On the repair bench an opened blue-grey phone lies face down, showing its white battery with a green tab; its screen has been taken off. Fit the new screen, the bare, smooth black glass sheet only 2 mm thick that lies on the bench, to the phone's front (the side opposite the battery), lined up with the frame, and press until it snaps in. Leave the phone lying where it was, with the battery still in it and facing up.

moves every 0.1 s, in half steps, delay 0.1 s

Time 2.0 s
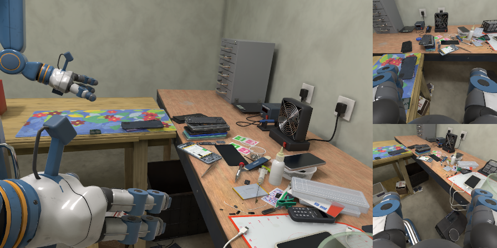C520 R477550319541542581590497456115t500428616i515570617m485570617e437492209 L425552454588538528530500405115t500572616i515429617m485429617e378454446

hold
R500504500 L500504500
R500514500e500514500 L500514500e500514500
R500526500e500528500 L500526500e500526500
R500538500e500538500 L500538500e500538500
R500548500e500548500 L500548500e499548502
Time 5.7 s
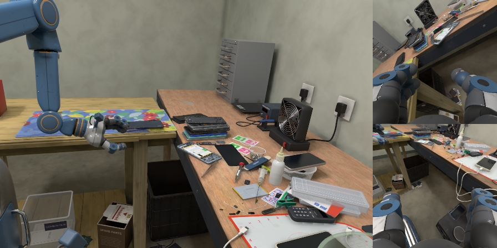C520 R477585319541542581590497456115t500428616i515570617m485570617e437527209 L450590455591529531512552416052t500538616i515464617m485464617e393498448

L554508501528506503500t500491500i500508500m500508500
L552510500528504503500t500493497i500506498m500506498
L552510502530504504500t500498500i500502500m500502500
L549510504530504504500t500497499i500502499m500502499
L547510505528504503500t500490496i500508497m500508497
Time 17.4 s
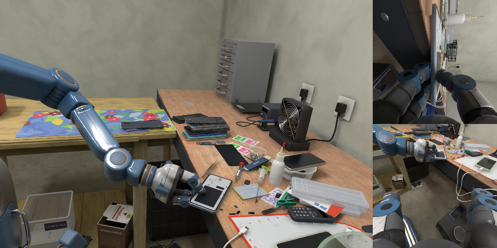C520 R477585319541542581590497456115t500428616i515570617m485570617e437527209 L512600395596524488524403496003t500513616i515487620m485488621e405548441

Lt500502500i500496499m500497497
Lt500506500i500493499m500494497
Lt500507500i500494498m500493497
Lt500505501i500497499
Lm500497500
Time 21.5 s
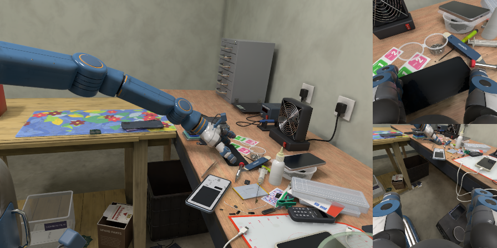C520 R477585319541542581590497456115t500428616i515570617m485570617e437527209 L543594457585553498492509401115t500572616i515429617m485429617e431535432

L501508498
L500506500
L499504502
L500504500
L498506499
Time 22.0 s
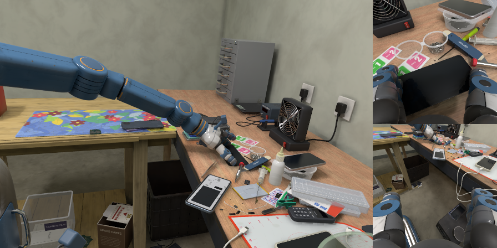C520 R477585319541542581590497456115t500428616i515570617m485570617e437527209 L543596456585553498492509401115t500572616i515429617m485429617e432537431

L498508499
L500508500m499501501
L500510500500502500500
L500500500500500500500m498501501
hold
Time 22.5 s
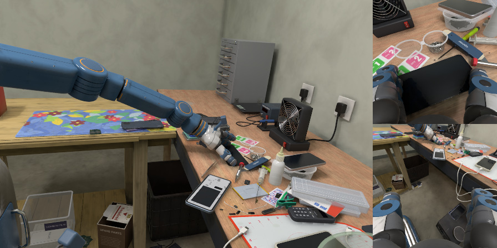C520 R477585319541542581590497456115t500428616i515570617m485570617e437527209 L543596456585553497492509401115t500572616i515429617m486429617e432538430

hold
Lm497501500
hold
hold
L493502496500492500500
L486504491500482500500
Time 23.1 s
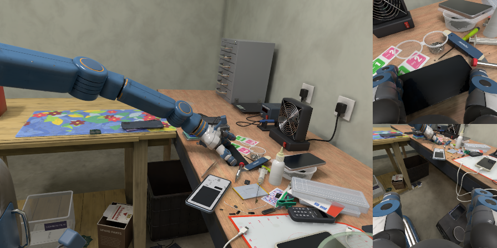C520 R477585319541542581590497456115t500428616i515570617m485570617e437527209 L543596456585553499493509401115t500572616i515429617m485429617e431537431

L479504487500474500500
L474504483500468500500
L473504485499464502500t500500499m497501501
L476504490499462502500
L483504494499460502500
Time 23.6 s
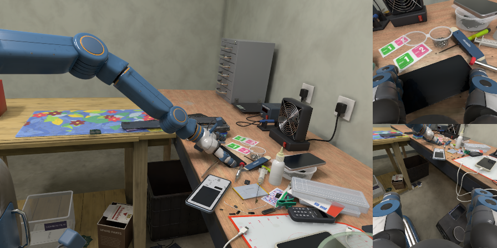C520 R477585319541542581590497456115t500428616i515570617m485570617e437527209 L538596453582553522520509402115t500571616i515429617m484429617e431522434

L488504498499460502500
L487504500500462500500t500498501m498502500
L485504501500462500500t500496502
L482502503499462502500t500494503
L478504503499460502500t500493503m497500500
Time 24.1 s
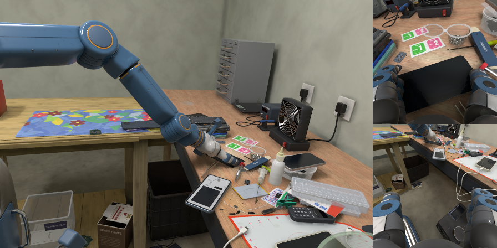C520 R477585319541542581590497456115t500428616i515570617m485570617e437527209 L534596453570552549553509416115t500571615i515429617m485431618e440514426

L473504506499460502500t500492503
L470504507499462502500t500493503
L469504505499462502500m497500500
L470504501502462501500t500495502
L482504498502476501500
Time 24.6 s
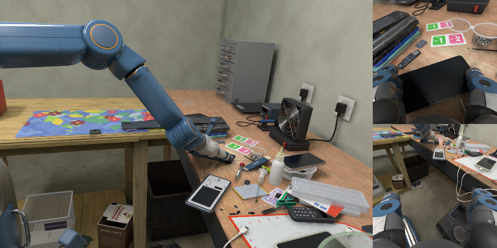C520 R477585319541542581590497456115t500428616i515570617m485570617e437527209 L527596454548553570579508439114t500565618i515429617m484429617e445513420

hold
hold
L497504501499498502500
Lm499502501
hold
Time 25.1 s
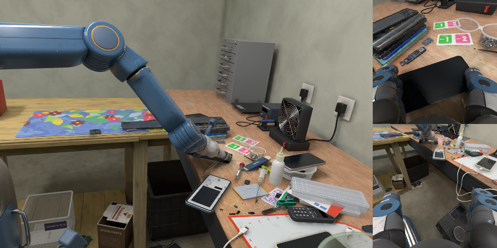C520 R477585319541542581590497456115t500428616i515570617m485570617e437527209 L526596453544553573583509444113t500564618i515429617m484429617e447514418

L496504501
L492506499499492502500
L488506498499482502500m499502501
L482506496499476502500
L478506495501470503500
L477506492501466503500
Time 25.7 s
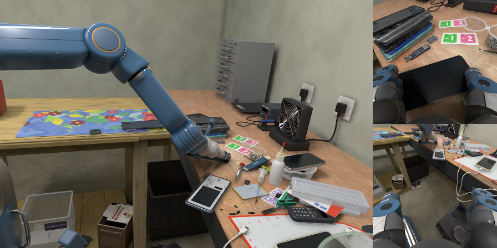C520 R477585319541542581590497456115t500428616i515570617m485570617e437527209 L524596453533553578589508456112t500564618i515429617m485429617e449516415

L478506489499468502500
L482506490499474502500
L485504493499480502500
L491496495
L494486498497496501500t500501500i500503500m499503500
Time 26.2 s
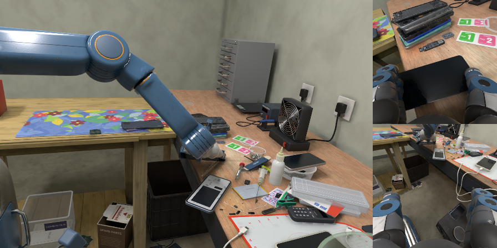C520 R477585319541542581590497456115t500428616i515570617m485570617e437527209 L520596450515553584597508478112t500564618i515429617m485430618e451519411

L496482499493494496500t500505498i500509500m500508500
L497482501484488491500t500507497i500512500m501511499e487486519
L495480503475484486500i500511499m501510499
L492480504470480482500i500511499m500510499
L491480501466478480500i500511500m500511500
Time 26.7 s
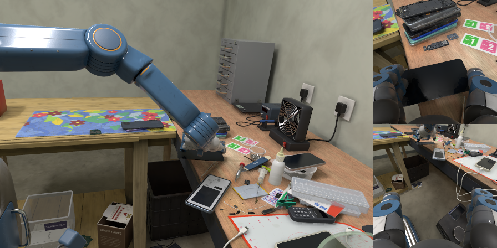C520 R477585319541542581590497456115t500428616i515570617m485570617e437527209 L519591451511564576599498487105t500569616i515442617m485442618e447513417

L491482501466476482500i500513500m500512500
L489484503467474485500i500513500m500512500
L489486503469472486500i500511500m500512500
L491490501469472486500t500489503i500506500m500506500
L491494501471470486500t500498500i500501500m500501500
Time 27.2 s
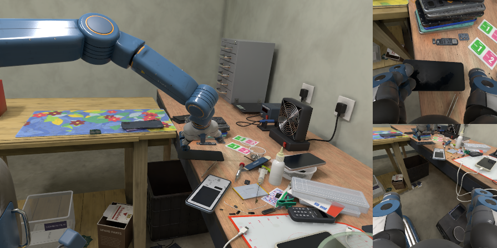C520 R477585319541542581590497456115t500428616i515570617m485570617e437527209 L516587451507581558598483512092t500570616i515456617m485455617e443510422

L491496501473468487500t500494499i500503500m500503500
L491498501472468489500t500492498
L493500502474466489500t500491499
L494502500476464490500t500489499
L494504500477464492500t500489500
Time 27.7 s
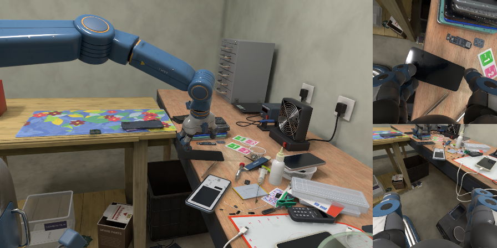C520 R477585319541542581590497456115t500428616i515570617m485570617e437527209 L514587451504593536586479546077t500559616i515460617m485460618e439511426

L493506502479462493500t500488500
L496508501481460494500t500488500
L497508501481460494500t500494500i500506499m500506499
L498510499483460494500t500486498i500513497m500513497
L498510499487460496500t500497500i500499500m500499500
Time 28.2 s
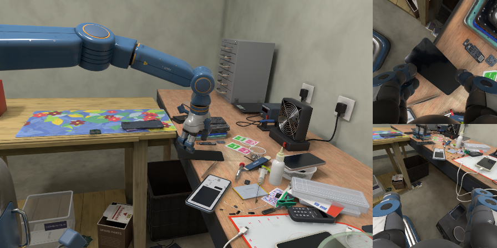C520 R477585319541542581590497456115t500428616i515570617m485570617e437527209 L513588452500599517561486578061t500544616i515461617m485461617e439516426

L499512497489458496500t500498500m500496501
L500512500489458496500
L500514500491458497500
L500514500492458497500
L500512500492460497500
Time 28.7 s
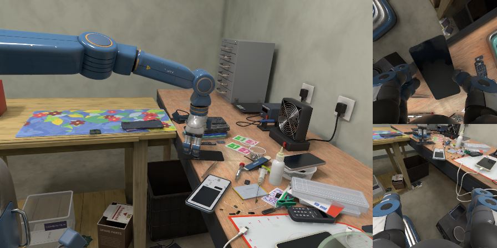C520 R477585319541542581590497456115t500428616i515570617m485570617e437527209 L513592451500600505521495598057t500540616i515461617m485461618e442522424

L499512502492464499500
L501508503496474501500
L503504499498486499500
hold
L497500501500498500500
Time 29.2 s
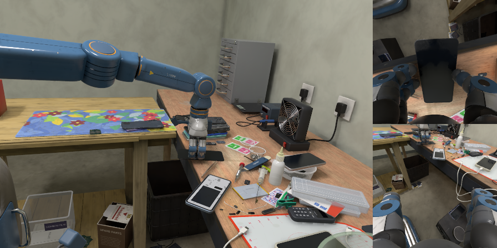C520 R477585319541542581590497456115t500428616i515570617m485570617e437527209 L513595452500600500496500600057t500540616i515461617m485461618e444525421

hold
hold
hold
L499500502501504498500
L499502504501506498500
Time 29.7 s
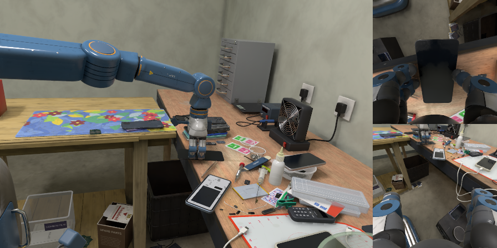C520 R477585319541542581590497456115t500428616i515570617m485570617e437527209 L513595452500600500496500600057t500540616i515461617m485461618e444525421

L499504504
L500504500
L500504500
L500506500
L500506500
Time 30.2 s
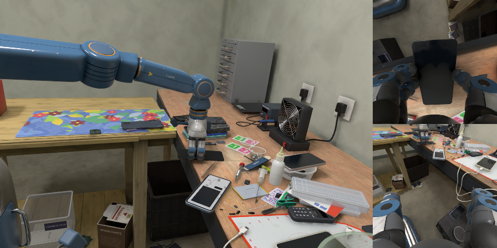C520 R477585319541542581590497456115t500428616i515570617m485570617e437527209 L513596452500600500498500600057t500540616i515461617m485461618e443525421

L500504500
L500506500
L500510500
L500500500500500500500m499500500
hold
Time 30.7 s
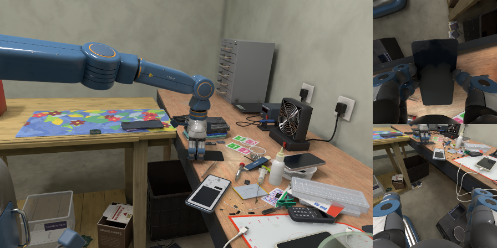C520 R477585319541542581590497456115t500428616i515570617m485570617e437527209 L513596452501600500498500600058t500541616i515461617m485461618e444526421

hold
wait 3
Lt500499500i500501500m500501500
Lt500495500i500505500m500505500
hold
Lt500495500i500505500m500505500
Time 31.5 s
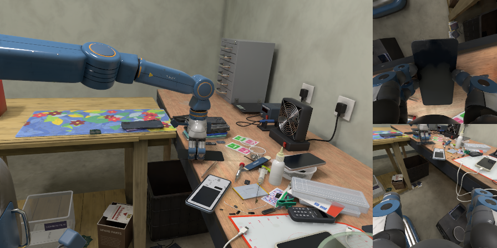C520 R477585319541542581590497456115t500428616i515570617m485570617e437527209 L513596452501600500498500600053t500538616i515463617m484463617e444526421

Lt500495500i501500500m500505500
L498502499t500499500i500501500m500501500
Lt500495499i500503499m500504499
Lt500492498i500506499m500507498
Lt500490497i500508498m500508498
L498498499
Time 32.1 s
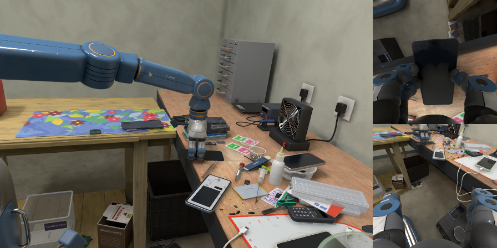C520 R477585319541542581590497456115t500428616i515570617m485570617e437527209 L513596452501600500498500600051t500537616i515464617m484464618e444526421

L498492499
L500484500
L500478500
L500478500
L500484500
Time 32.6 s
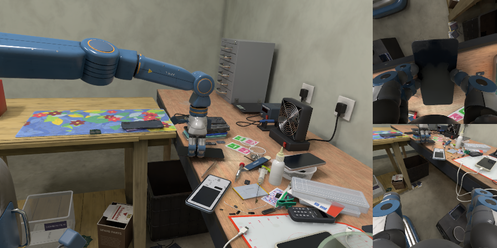C520 R477585319541542581590497456115t500428616i515570617m485570617e437527209 L513593452501600500498500600051t500537616i515464617m484464618e443524422

L500490500
hold
hold
hold
L500496494500508500500
L502490486500518500500
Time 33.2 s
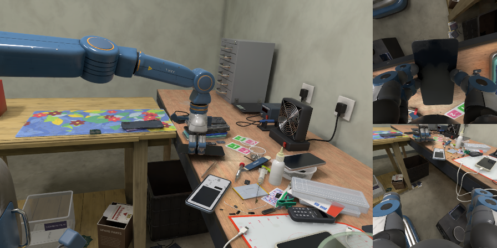C520 R477585319541542581590497456115t500428616i515570617m485570617e437527209 L513591452501600500499500600051t500537616i515464617m484464618e442522423

L504488474500532500500
L507492466500542500500
L508496463500546500500
L509496461500546500500
L507496460500546500500
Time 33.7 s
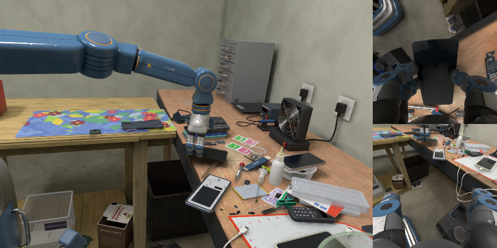C520 R477585319541542581590497456115t500428616i515570617m485570617e437527209 L515589444500600500534500594051t500537616i515464617m484464618e441519424

L508496463500546500500
L508498463500546500500
L509498461500548500500
L509498461500548500500
L507500460500546500500
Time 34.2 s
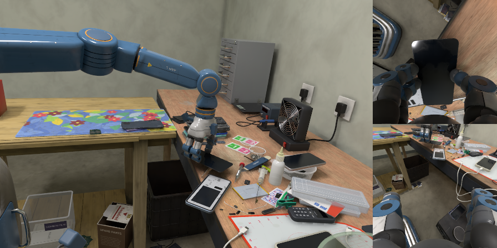C520 R477585319541542581590497456115t500428616i515570617m485570617e437527209 L517589433500600500572500570051t500537616i515464617m484464618e442517423

L507500460500546500500
L508500463500546500500
L508500463500546500500
L508502463500546500500
L508502463500546500500
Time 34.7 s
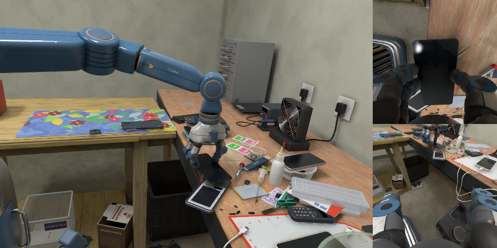C520 R477585319541542581590497456115t500428616i515570617m485570617e437527209 L520589423500600500595500531051t500537616i515464617m484464618e444517421

L506502462500546500500
L506502462500546500500
L509502461500546500500
L509502461500546500500
L508504463500546500500
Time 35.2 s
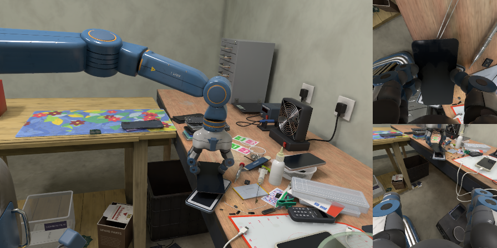C520 R477585319541542581590497456115t500428616i515570617m485570617e437527209 L522590412500600500599500487051t500537616i515464617m484464618e447518417

L507506466500542500500
L506508470500536500500
L502508480500524500500
L502506488500514500500
L500504494498508499500
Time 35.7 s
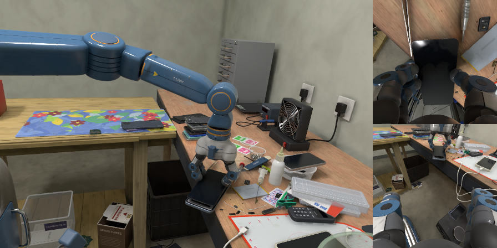C520 R477585319541542581590497456115t500428616i515570617m485570617e437527209 L524592405500600500590500457051t500537616i515464617m484464618e449519415

hold
hold
L500498500
hold
L501502498
L499504496
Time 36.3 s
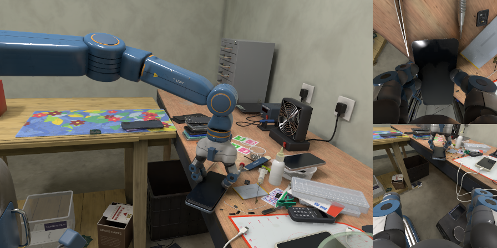C520 R477585319541542581590497456115t500428616i515570617m485570617e437527209 L524593404500600500589500454051t500537616i515464617m484464618e449519415

L499506496
L499506497
L500504500
L499504502
L500504500
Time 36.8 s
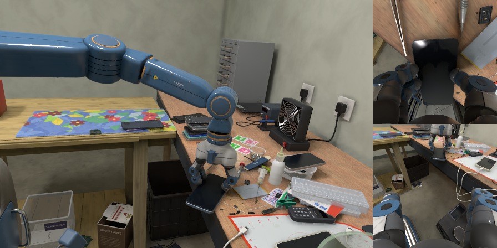C520 R477585319541542581590497456115t500428616i515570617m485570617e437527209 L524594403500600499589499454051t500537616i515464617m484464618e449520414

L500506500
L500508500
L499510502
L500500500
hold
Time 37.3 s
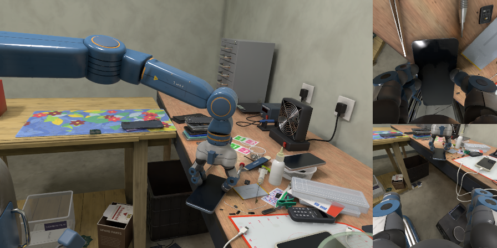C520 R477585319541542581590497456115t500428616i515570617m485570617e437527209 L524595403500600500589500454051t500537616i515464617m484464618e450521414

hold
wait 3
L499504502
L499506502
hold
hold
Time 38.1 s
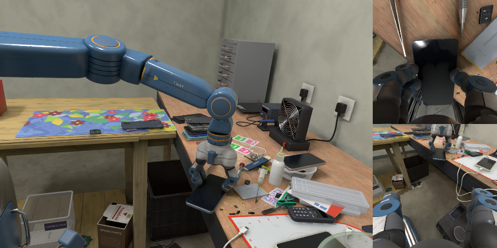C520 R477585319541542581590497456115t500428616i515570617m485570617e437527209 L524595403500600500589500454051t500537616i515464617m484464618e450521414

hold
L499502502
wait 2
Lt500491497i500507498m501507498
Lt500496499i500503499m501503499
Lt500502500i500498500m501498500
Lt500504500i500496500m501496500
Lt500505500i500495500m501495500
Lt500505500i500497500
Lt500504500
L499500497502500501500t500504500m500499500
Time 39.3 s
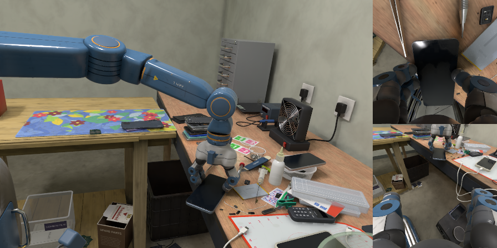C520 R477585319541542581590497456115t500428616i515570617m485570617e437527209 L524595403500600499589499454057t500540616i515460617m485461618e449521414

L499496497503496497500
L496486499506490487500t500502500
L492480497509484478500t500499500
L485478493511478472500t500498500
L480480489513476466500t500495500i500505500m500506500
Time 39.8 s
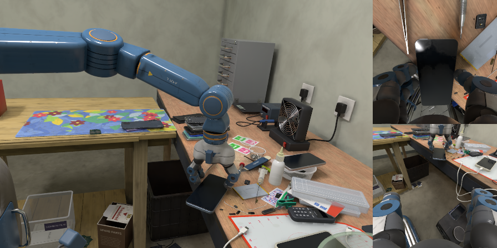C520 R477585319541542581590497456115t500428616i515570617m485570617e437527209 L523593403509599505591493460061t500544616i515460617m485460617e446516419

L475486487514476465500t500490500i500511500m500511500
L470492484514476465500t500488500i500512500m500512500e474462521
L466496480514478463500t500488500i500512500m500512500e480478517
L466500482514480463500t500488500i500510500
L463504484513482460500t500495500i500505500
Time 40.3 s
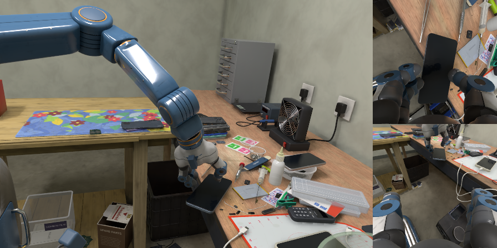C520 R477585319541542581590497456115t500428616i515570617m485570617e437527209 L515589398541587525591463479037t500531616i515472617m485471618e438505426

L464508482512486458500t500495500i500505500m500505500
L464510482512490458500t500498499i500502499m500503499
L465512484509496454500t500495498i500504498m500505498
L467516485505504453500t500499499i500501499m500502499
L470518488498510455500t500496499i500503499m500503499
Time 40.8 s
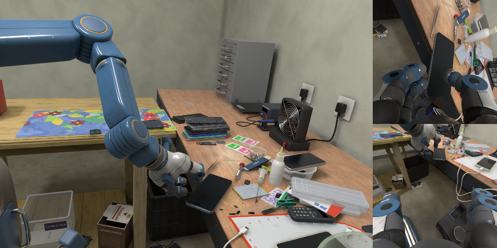C520 R477585319541542581590497456115t500428616i515570617m485570617e437527209 L504592394570561537570431481024t500524615i515477617m485477617e436516430

L478518491492516460500t500494498i500505499m500505499
L483518494487520462500t500493497i500506498m500506498
L489518496482524465500t500502501i500498501m500498501
L494516498478528470500
L498514499477528474500t500505503i500496502
